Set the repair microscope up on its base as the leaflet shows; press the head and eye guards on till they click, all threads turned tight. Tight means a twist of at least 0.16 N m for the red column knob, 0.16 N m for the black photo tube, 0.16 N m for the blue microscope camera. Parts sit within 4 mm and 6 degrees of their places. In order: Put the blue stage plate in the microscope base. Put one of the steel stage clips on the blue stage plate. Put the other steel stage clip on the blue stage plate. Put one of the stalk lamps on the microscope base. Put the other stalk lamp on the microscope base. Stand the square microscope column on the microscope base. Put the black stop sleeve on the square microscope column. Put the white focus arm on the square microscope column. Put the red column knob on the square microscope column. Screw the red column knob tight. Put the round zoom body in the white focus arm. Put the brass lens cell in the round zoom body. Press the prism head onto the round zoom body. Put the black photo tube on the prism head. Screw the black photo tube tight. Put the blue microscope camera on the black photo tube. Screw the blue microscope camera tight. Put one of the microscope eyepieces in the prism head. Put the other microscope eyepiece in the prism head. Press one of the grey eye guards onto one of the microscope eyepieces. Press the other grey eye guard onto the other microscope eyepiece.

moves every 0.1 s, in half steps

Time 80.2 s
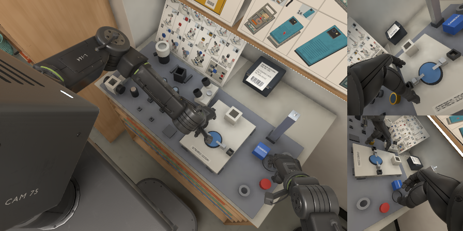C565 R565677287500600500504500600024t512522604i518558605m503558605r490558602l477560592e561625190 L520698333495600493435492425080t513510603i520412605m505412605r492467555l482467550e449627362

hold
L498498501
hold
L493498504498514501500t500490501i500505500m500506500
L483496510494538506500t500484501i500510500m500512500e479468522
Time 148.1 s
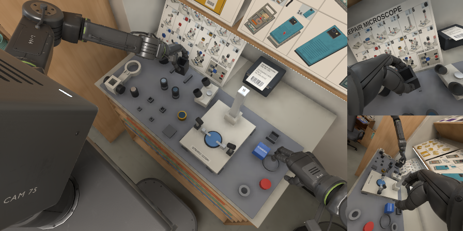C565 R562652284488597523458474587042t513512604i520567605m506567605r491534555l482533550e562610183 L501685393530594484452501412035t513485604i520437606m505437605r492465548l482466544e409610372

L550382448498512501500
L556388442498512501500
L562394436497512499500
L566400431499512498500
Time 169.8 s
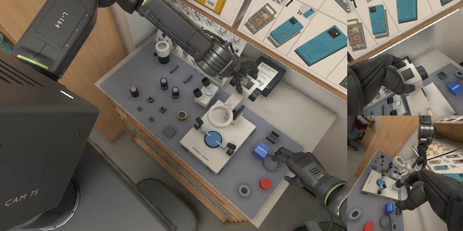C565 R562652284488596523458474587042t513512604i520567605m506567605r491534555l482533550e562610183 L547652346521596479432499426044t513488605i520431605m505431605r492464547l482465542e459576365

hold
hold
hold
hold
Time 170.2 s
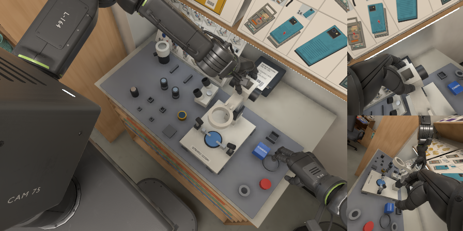C565 R562652284488596523458474587042t513512604i520567605m506567605r491534555l482533550e562609183 L547652346521595479432499426044t513488605i520431605m505431605r492464547l482465542e459576365

L496494498
Le506490494
hold
hold
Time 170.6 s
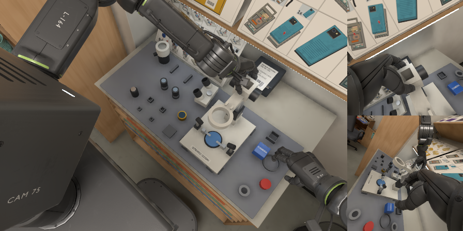C565 R562652284488597523458474587042t513512604i520567605m506567605r491534555l482533550e562609183 L547652346521595479432499426044t513488605i520431605m505431605r492464547l482465542e459575364

hold
hold
L496518500497500499500
L495540503494500494500
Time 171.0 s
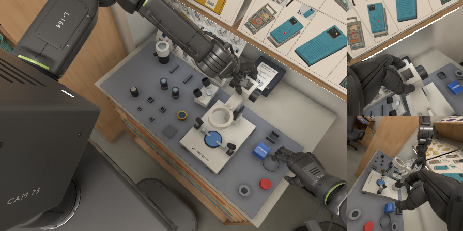C565 R562652284488596523458474587042t513512604i520567605m506567605r491534555l482533550e562609183 L547653346522595479432499426044t513488605i520431605m505431605r492464547l482465542e459575364

L493556504486500485500
L493560504477500474500
L491562505472500470500
L489564505472500470500e451604523
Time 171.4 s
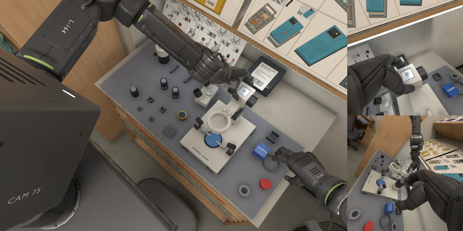C565 R562652284488596523458474587042t513512604i520567605m506567605r491534555l482533550e562609183 L547663346532590469432499426044t512488605i520431605m505431605r492464547l482465542e455588369

L490566504479500478500e465590512
L493566500e482576502
L494560499e495560496
L496548498e503544493
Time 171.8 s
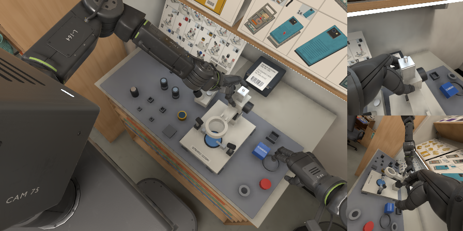C565 R562652284488596523458474587042t513512604i520567605m506567605r491534555l482533550e562609183 L547675346540583462432499427044t512488605i520431605m505431605r492464547l482465542e451602370

L497530499e506528494
Le501514497
L494504499
hold
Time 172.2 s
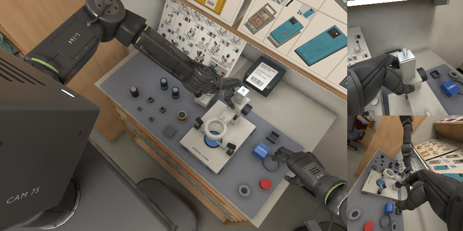C565 R562652284488597523458474587042t513512604i520567605m506567605r491534555l482533550e562609183 L546678346540583462432499427044t512488605i520431605m505431605r492464547l482465542e451606369

hold
L497498499
R499510498499498498500t500494500i500505500m500505500 Lt502480496i499510499m500510498
R502530499496494498500t500492500i500508500m500508500 L499500498t499500500i500500501m500501500
R504556500492488495500 Lt500501500i500499500m500499500
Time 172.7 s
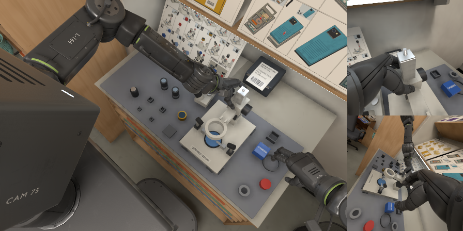C565 R563654284489597523457475587050t513508604i520571605m506571606r491534555l482533550e562611183 L546678346540583462432499426046t511489605i520430606m505430605r492464547l482465542e451606369

R507578500490484495500 L497498499t500501500i500498500m500499500
R510596501489480493500 Lt501501499i500498499m500498500
R512608500488478491500 L496496500t501502500i500497500m500498500
R513616499487476489500 L496496500t501510499i500492500m500492500r500501503l500501503
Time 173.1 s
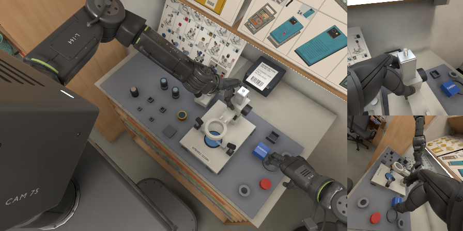C565 R565667284489598517449480584058t513504604i520575605m506575605r491534555l482533550e562622189 L547678346540583461432499427050t512491604i520428605m505428605r492464547l482465542e451606369

R512620500485476488500 L496496500t501508500i500494500m500493500
R512618500485476488500 L490486506t501504500i500498500m500496500r500502506l501502505
R512616500487476487500 L482468513i500502499m500501500l500501502e483470510
R512606500487478487500 L469450522503504498500t500498500i500503500m500503500r500500503e470452516
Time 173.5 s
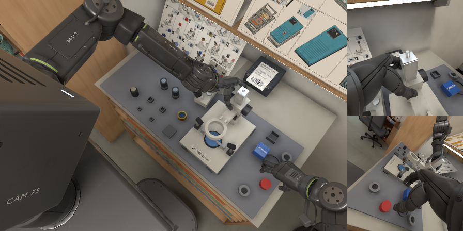C565 R568690284494600507435491575058t513504604i520575605m506575605r491534555l482533550e560633198 L546676347540583461432499426063t513498604i520423605m505422605r492466552l482467547e449604370

R509592499490480487500 L455440523509514499500r500500502l500500501
R507572500492484491500 L437432520516528500500r500500502
R504556500495488491500 L415430514524542501500
R502536499 L397426512531552500500l500500501
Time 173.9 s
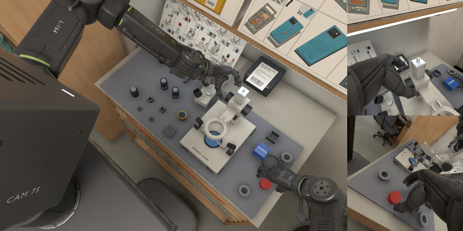C565 R570704284498600501427498569058t513504604i520575605m506575605r491534555l482533550e559639205 L536665351536586463423505436059t513497604i520425606m505424605r492466555l482467548e440593374

R499518498 L386426509535558500500l500500501
R497506499 L385430504534558498500l501500502
R497500499499500498500 L393438502531556497500
L403444503528550499500
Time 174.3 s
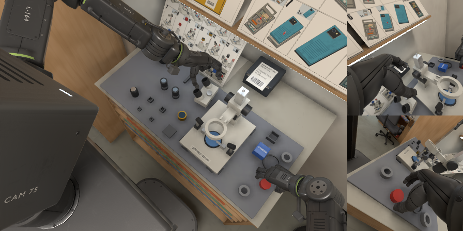C565 R570707283500600500426500568058t513504604i520575605m506575605r491534555l482533550e558640206 L517654353527592471407516466059t513497604i520425606m505425605r492466555l482467549e423577374

L418456503523542500500e431444479
L431466502518534498500e427476484
L443472502515530498500e427502488
L447474502514528496500e432512488
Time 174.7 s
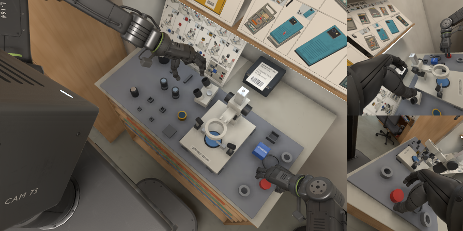C565 R570707283500600500426500568058t513504604i520575605m506575605r491534555l482533550e558640207 L505647354522595478403520489059t513497604i520425606m505425605r492466555l483467550e409572371

L448478499514526496500
L439482495516532495500
L422486496519538493500e389588472
L421502497521540492500e396594468
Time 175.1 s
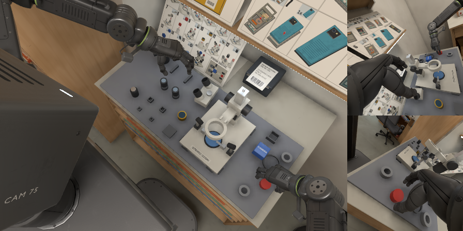C565 R570707283500600500426500568058t513504604i520575605m506575605r491534555l482533550e558640207 L495644355522596483403523508059t513497604i520425606m505425605r492466555l483467550e394580368

L427522500520538490500e425578469
L449540501517532494500e456554482
L469544500515526493500
L486534499510518496500
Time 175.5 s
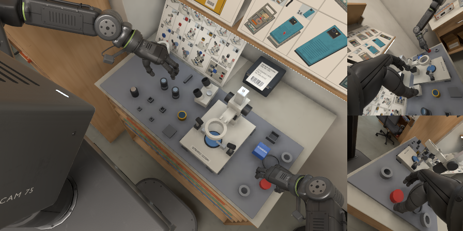C565 R570706284500600500426500568058t513504604i520575605m506575605r491534555l482533550e558640207 L485649355524596489408526529059t513497604i520425606m505425605r492466555l483467550e384591364

L494520499506510499500
hold
hold
hold
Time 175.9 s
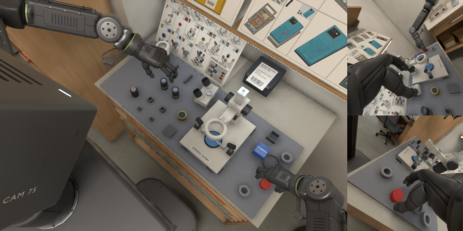C565 R570707284500600500426500568058t513504604i520575605m506575605r491534555l482533550e558640207 L485652355524597490410526534059t513497604i520425606m505425605r492466555l483467550e384592364

hold
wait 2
L501500497
L502500499
hold
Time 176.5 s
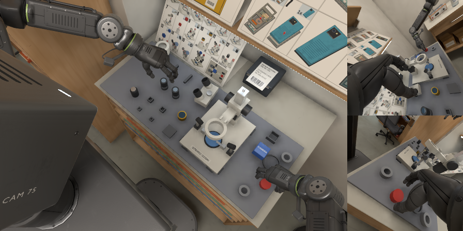C565 R570707284500600500426500568058t513504604i520575605m506575605r491534555l482533550e558640207 L485652355524597490410526534059t513497604i520425606m505425605r492466555l483467550e384592364

hold
hold
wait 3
R499516498t500506500i500494500m500495500
R501530497
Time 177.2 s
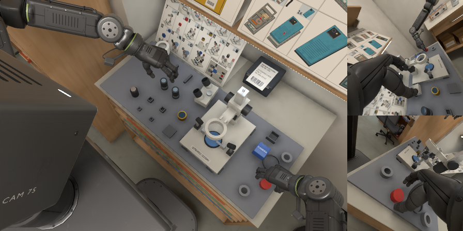C565 R570707284500600500426500568056t513505604i520574605m506574605r491534555l482533550e558640207 L485652355524597490410526534059t513497604i520425606m505425605r492466555l483467550e385592364

R501538497t500506500m500495500
R500534500t500505500i500495500m500495500
Rt500505500i500495500m500495500
R499510498i500495500m500495500
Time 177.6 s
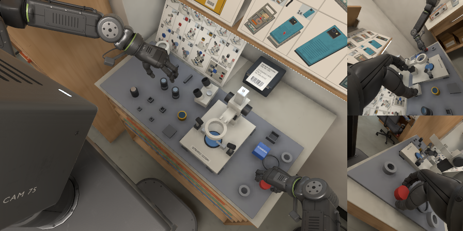C565 R570713284500600500426500568041t513513604i520566605m506566606r491534555l482533550e557643209 L485652355524597490409526534059t513497604i520425606m505425605r492466555l483467550e385592364

R499502498t500504500i500495500m500495500
Rt500504500i500495500m500494500
Rt500504500i500495500m500494500
Rt500504500i500495500m500494500
